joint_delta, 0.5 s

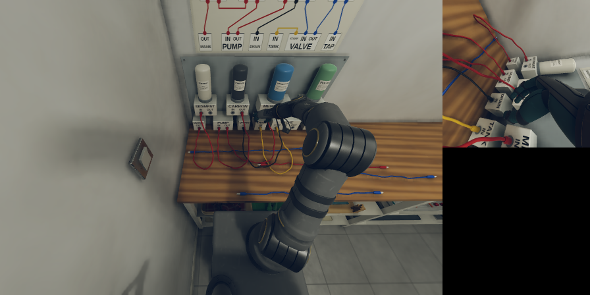R joints 25 22 9 96 -126 -46 47, 572 -40 1041, 49 -12 -86, 30 95 4, 26, tips 13 20 105, 20 59 105, 5 58 105. Torso joints 573. Base. Head 0 52. Camera 15 161 1538, 61 0 -79, 0 -100 0

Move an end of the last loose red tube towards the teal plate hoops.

R500502500498501501501500t500500500i500500500m500500500 B501390501
